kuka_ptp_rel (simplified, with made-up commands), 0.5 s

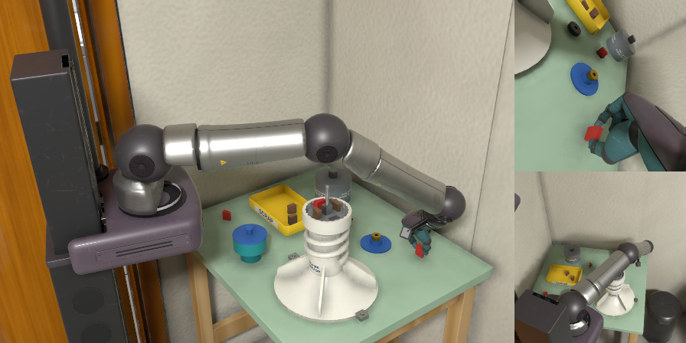R joints 16 88 15 39 29 60 -136, 708 2 672, 27 5 -96, -17 99 0, 10, tips 15 28 124, 18 60 126, 7 44 69, -10 40 61, -21 40 55. Torso joints 647. Base. Camera -4 -1044 1577, 24 84 -48, 96 -29 -4

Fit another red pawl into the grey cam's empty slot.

PTP_REL {A1 1.54, A2 -25.76, A3 -1.99, A4 33.17, A5 8.89, A6 -22.91, A7 14.30}
GRIP(0.0)
SET_thumb({thumb_x 1.1, thumb_y 0.7, thumb_z 0.0})
SET_middle({middle_x 0.0, middle_y 0.1, middle_z -4.7})
SET_ring({ring_x 0.1, ring_y 1.0, ring_z -3.8})
SET_little({little_x -0.9, little_y 1.2, little_z -3.7})
